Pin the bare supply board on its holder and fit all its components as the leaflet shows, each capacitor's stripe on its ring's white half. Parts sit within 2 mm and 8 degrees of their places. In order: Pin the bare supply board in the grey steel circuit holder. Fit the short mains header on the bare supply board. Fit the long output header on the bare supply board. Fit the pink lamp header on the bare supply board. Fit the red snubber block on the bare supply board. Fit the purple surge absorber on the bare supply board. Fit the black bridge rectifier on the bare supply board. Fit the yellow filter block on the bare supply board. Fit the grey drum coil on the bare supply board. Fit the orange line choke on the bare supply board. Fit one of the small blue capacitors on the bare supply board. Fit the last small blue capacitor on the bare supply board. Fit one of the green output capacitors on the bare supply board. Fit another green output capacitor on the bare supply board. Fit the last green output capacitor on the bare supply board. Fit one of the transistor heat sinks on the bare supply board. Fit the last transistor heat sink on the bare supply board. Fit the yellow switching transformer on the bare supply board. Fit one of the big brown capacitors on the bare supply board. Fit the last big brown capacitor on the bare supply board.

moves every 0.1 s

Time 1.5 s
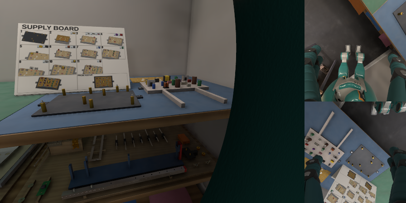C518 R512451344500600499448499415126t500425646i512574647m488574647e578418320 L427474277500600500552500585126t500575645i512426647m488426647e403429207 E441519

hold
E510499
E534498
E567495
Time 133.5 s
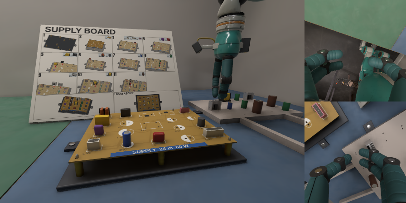C515 R546516336500600500530501595014t500484645i512515646m488515647e609451295 L412484251500600500589500546043t500531630i512471630m488471631e377427184 E489515

R535503529501501500500
R524508520
R513512511500501499500
R505509504
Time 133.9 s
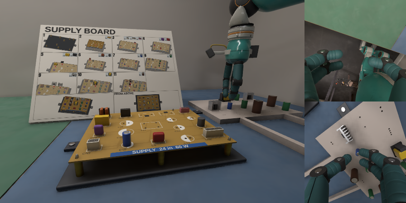C515 R559520348500600500531500595014t500484645i512515646m488515647e611453294 L412484251500600500589500546043t500531630i512471630m488471631e377427185 E489515

hold
hold
R500505500
R500510500500501500500
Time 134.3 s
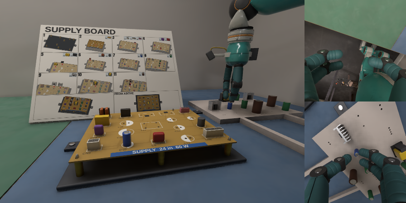C515 R560521348500600500531500595014t500484645i512515646m488515647e611454294 L412484251500600500589500546043t500531630i512471630m488471631e377427185 E489515

R500512500
R500511500
hold
R500502500
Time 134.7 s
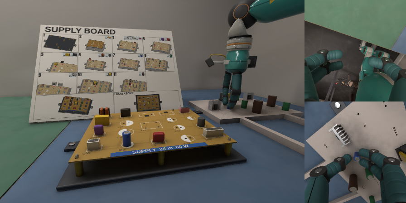C515 R560525348500600500532500595014t500484645i512515646m488515647e611455294 L412484251500600500589500546043t500531630i512471630m488471631e377427185 E489515

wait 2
Rt500504500i500496500m500495500
hold
Rt500504500i500496500m500495500
Rt500504500i500496500m500494500
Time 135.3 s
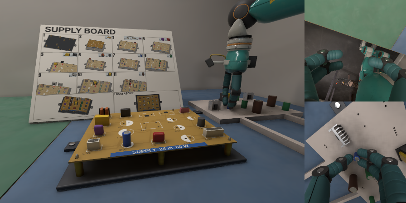C515 R560525348500600500532500595006t500488645i512512646m488511647e611455294 L412484251500600500589500546043t500531630i512471630m488471631e377427185 E489515

Rt500504500i500496500m500494500
Rt500500501i500496500
Rt500501500i500499500m500498499
Rt500503498i500499499m500498498
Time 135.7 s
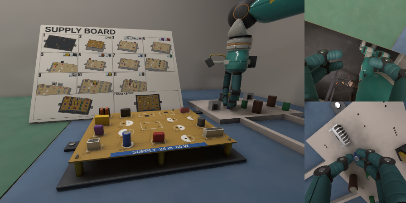C515 R560525348500600500532500595003t500488646i512509647m488508647e611455294 L412484251500600500589500546043t500531630i512471630m488471631e377427185 E489515

R500495500t500504498
R500486500t500505498i500497499m500497499e501491499
R497479498501506500500
R493475495501517500500
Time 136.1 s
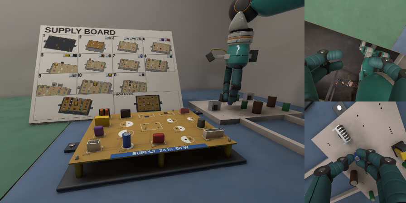C515 R559520347500600500535500594002t500490645i512510647m488508647e611453293 L412484251500600500589500546043t500531630i512471630m488471631e377427184 E489515

R489480491500526500500
R486490490500532501500
R485498489499536501500
R485500489499537500500
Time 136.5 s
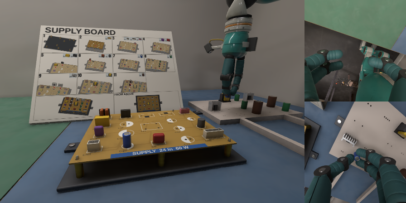C515 R555515344500600500569500573001t500490645i512510647m488508647e610451294 L412484251500600500589500546043t500531630i512471630m488471631e377427185 E489515

R485500488500537500500e496496502
R485500488500537500500e496495502
R485500488500537500500e495496503
R485500489500537500500
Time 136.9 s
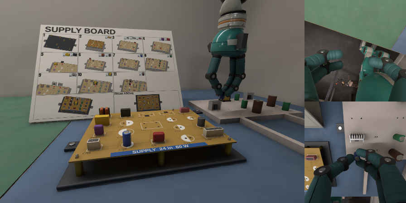C515 R547515338500600500598500518001t500490645i512510647m488508647e608449295 L412484251500600500589500546043t500531630i512471630m488471631e377427185 E489515

R485500489500537500500
R485500488500537501500
R485500488500537501500
R485500489499537500500
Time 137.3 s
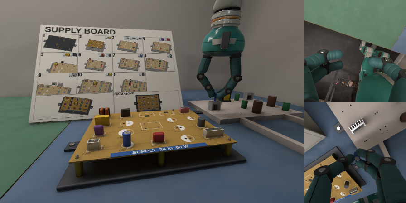C515 R541515332500600500593500462001t500490645i512510647m488508647e606449296 L412484251500600500589500546043t500531630i512471630m488471631e377427185 E489515

R485499489499537500500e491495505
R485499488500537500500
R485500488500537500500
R485501488500537500500
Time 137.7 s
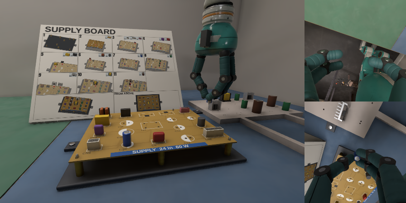C515 R535514328500600500564500423001t500490645i512510647m488508647e603447299 L412484251500600500589500546043t500531630i512471630m488471631e377427185 E489515

R485500488500537500500
R485500488500537501500
R485500489500537501500e491495504
R485500489499537500500e489494505
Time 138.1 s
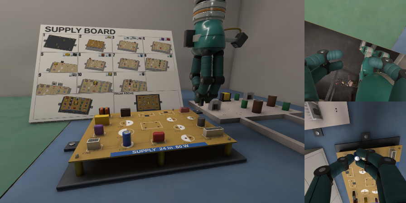C515 R527515322500600501506501400001t500490645i512510647m488508647e599446301 L412484251500600500589500546043t500531630i512471630m488471631e377427185 E489515

R487504490499532500500i500496498e491498505
R491511493500523500500
R495512495500513500500
R498506498500505500500
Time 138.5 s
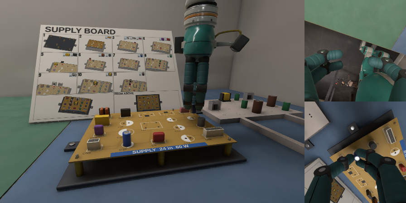C515 R523518319500600500470500405001t500490645i512509646m488508647e595446303 L412484251500600500589500546043t500531630i512471630m488471631e377427185 E489515

hold
hold
R499501500500502500500
R498502501500504500500
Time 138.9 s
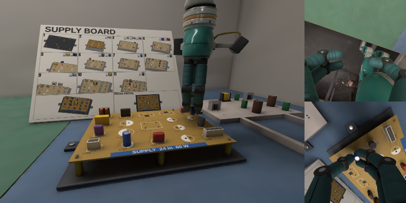C515 R523519319500600500467500406001t500490645i512509646m488508647e595447303 L412484251500600500589500546043t500531630i512471630m488471631e377427185 E489515

R499502501
R500502500500501500500
R500502500
R500503500
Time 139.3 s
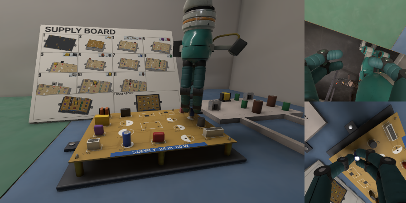C515 R523519319500600500465500406001t500490645i512509646m488508647e595447303 L412484251500600500589500546043t500531630i512471630m488471631e377427185 E489515

R500504500
R500505500
R500504500
hold
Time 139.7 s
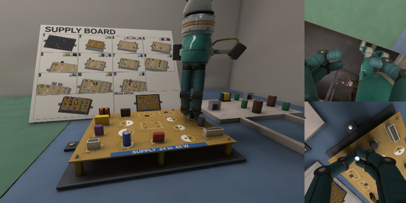C515 R523521319500600500465500406001t500490645i512509646m488507647e594448304 L412484251500600500589500546043t500531630i512471630m488471631e377427185 E489515

hold
R500501500t500502500i500498500m500499500
Rt500501500i500500501m500501500
R500502500t500499500i500502500m500502500
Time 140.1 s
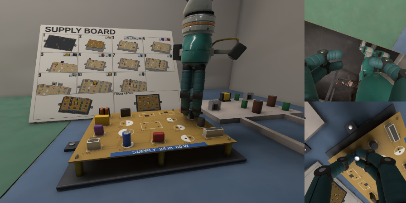C515 R523521319500600500465500406002t500489646i512509647m488508647e594448304 L412484251500600500589500546043t500531630i512471630m488471631e377427185 E489515

R500501500t500497500i500503500m500503500
R500496499t500496499i500504499m500504500
R500490499t500496500i500504500m500504500
R500488500m500505500
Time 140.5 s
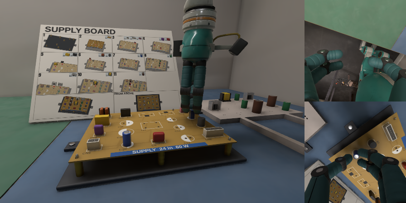C515 R523519319500600500465500406009t500486645i512513646m488511647e595447303 L412484251500600500589500546043t500531630i512471630m488471631e377427185 E489515

R500490500
R500494500
hold
hold
hold
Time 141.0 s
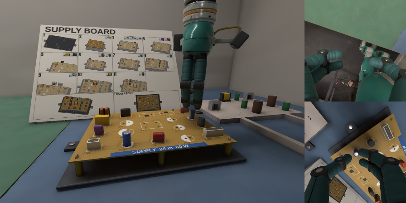C515 R523516319500600500465500406013t500485646i512514646m488515647e595446303 L412484251500600500589500546043t500531630i512471630m488471631e377427185 E489515

R505496506t500498500i500502500m500502500
R513494513
R525495523i500502500
R534499532500499500500
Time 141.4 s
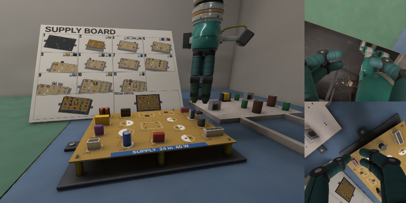C515 R528515324500600500465500406016t500483646i512516646m488516647e599446301 L412484251500600500589500546043t500531630i512471630m488471631e377427185 E489515

R540500538e517500489
R542501540500499500500
R542500541
R543501540
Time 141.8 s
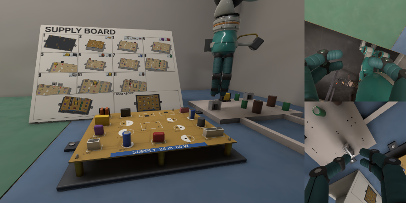C515 R546515342500600500467500406017t500483646i512516646m488517647e605447297 L412484251500600500589500546043t500531630i512471630m488471631e377427185 E489515

R543501540
R543500541501499500500
R542500540
R541501540500499499500
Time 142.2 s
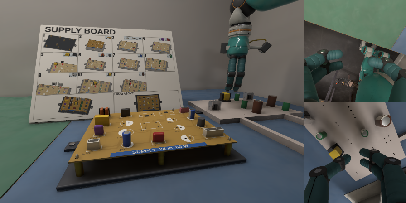C515 R568515362499600500468500405017t500483646i512516646m488517647e606450297 L412484251500600500589500546043t500531630i512471630m488471631e377427185 E489515

R540502538500499499500
R536503535
R525508524
R513512514
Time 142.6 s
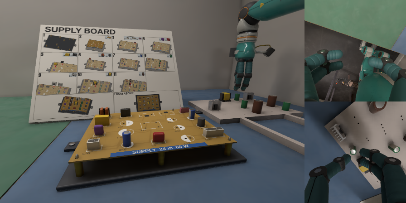C515 R581517375500600499468499405017t500483646i512516646m488517647e599455302 L412484251500600500589500546043t500531630i512471630m488471631e377427184 E489515

R505509506
hold
hold
hold
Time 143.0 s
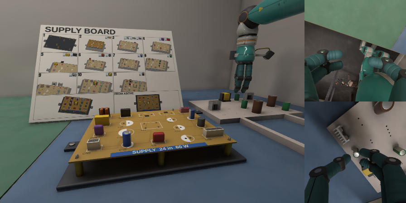C515 R582519376500600500468500405017t500483646i512516646m488517647e598456303 L412484251500600500589500546043t500531630i512471630m488471631e377427185 E489515

R499505501
R500510501
R500512500
R499510500
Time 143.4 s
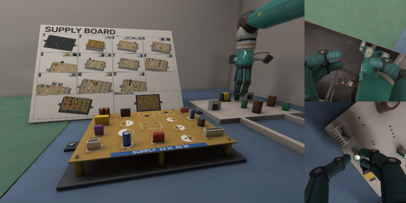C515 R582523376500600500468500405017t500483646i512516646m488517647e598458303 L412484251500600500589500546043t500531630i512471630m488471631e377427185 E489515

R499506500500499500500
R500502500
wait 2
Rt500506500i500495500m500494500
hold
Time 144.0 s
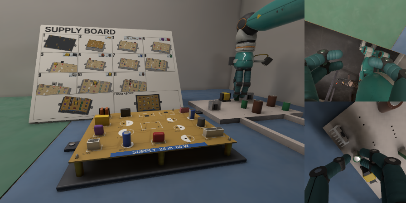C515 R582524376500600500469500405016t500483646i512516646m488517647e598458303 L412484251500600500589500546043t500531630i512471630m488471631e377427185 E489515

Ri500495500m500494500
Rt500501500i500495500
Ri500495500m500499499
Rt500503499i500499500m500497499
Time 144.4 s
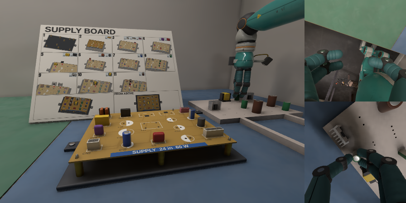C515 R582524376500600500469500405008t500487646i512511647m488512648e598458303 L412484251500600500589500546043t500531630i512471630m488471631e377427185 E489515

Rt500507498i500498499m500495498
Rt500508497i500498498m500494498
R500496500
R499487499i500496498m500494498e500490499
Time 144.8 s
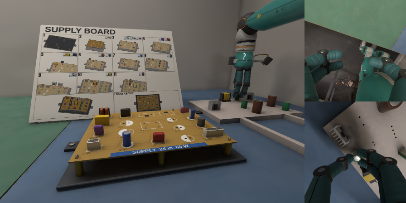C515 R582524376500600500469500405006t500488646i512511647m488512647e598458303 L412484251500600500589500546043t500531630i512471630m488471631e377427185 E489515

R492480492
R481478481
R471483471
R464490463
